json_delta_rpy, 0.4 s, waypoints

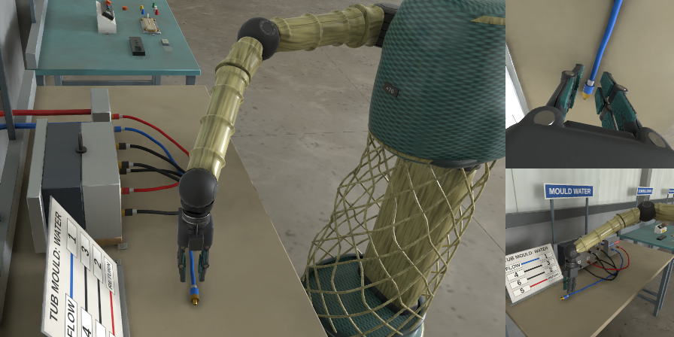R 888 186 58, 3 8 -100, -95 32 -1, 32. Camera 1252 961 925, -45 -71 -54, -88 46 12

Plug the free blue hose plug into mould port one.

{"arm": {"position": {"x": -5.4, "y": -2.8, "z": -16.7}, "grip": 0.20}}
